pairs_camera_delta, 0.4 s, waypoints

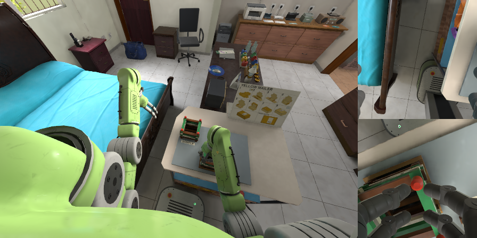R 165 218 700, 0 58 81, -82 -46 33, 14, tips 18 -15 147, 18 15 146, -18 15 147, -18 -16 146. L -213 -32 720, 0 58 81, 100 8 -5, 126, tips 18 74 147, 18 -74 147, -18 -74 147, -18 74 147. Base. Camera 850, 0 -58 -81

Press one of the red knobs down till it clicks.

R: position x=+0 y=+0 z=+0 grip=-14 thumb thumb_x=+0 thumb_y=+8 thumb_z=+0 index index_x=+0 index_y=-8 index_z=+0 middle middle_x=+0 middle_y=-9 middle_z=+0 ring ring_x=+0 ring_y=+9 ring_z=+1 | L: position x=+0 y=+0 z=+0
